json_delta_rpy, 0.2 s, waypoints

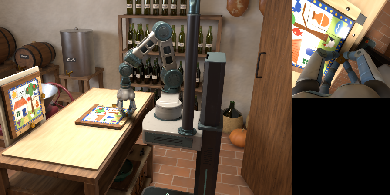R 317 -58 875, 0 0 -100, -95 31 0, 23, tips 0 -22 157, 21 0 157, 0 20 157, -21 0 157. Base. Camera -165 1301 1510, 24 -90 -35, -97 -26 0

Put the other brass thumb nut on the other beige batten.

{"arm": {"position": {"x": 0.8, "y": -0.7, "z": -0.1}, "rotation": {"roll": -0.1, "pitch": -0.2, "yaw": -28.8}, "grip": 0.05, "thumb": {"thumb_x": 0.0, "thumb_y": 12.9, "thumb_z": -6.1}, "index": {"index_x": -22.0, "index_y": -1.5, "index_z": -12.0}, "middle": {"middle_x": -1.0, "middle_y": -21.1, "middle_z": -12.0}, "ring": {"ring_x": 23.0, "ring_y": -2.0, "ring_z": -12.5}}}
